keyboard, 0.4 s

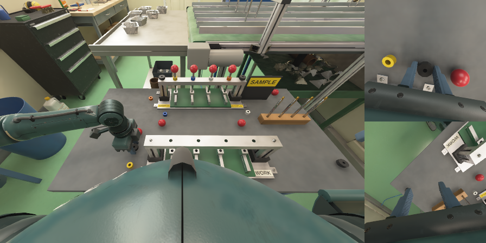R 459 246 136, 0 100 0, -87 0 49, 58. L -200 463 232, 0 100 0, 0 0 100, 35. Base. Head 0 52. Camera 479, 0 78 62, 100 0 0

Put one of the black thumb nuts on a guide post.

L> r6 x35
